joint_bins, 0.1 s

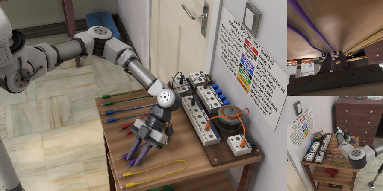R joints -20 79 100 105 53 78 88, 472 -304 835, -74 -18 -65, 23 -97 0, 24. Torso joints 622. Base. Camera 80 -944 1802, 41 61 -68, 83 -56 -1

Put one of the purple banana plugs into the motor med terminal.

128 128 128 128 128 128 128 1 128 128 128 128
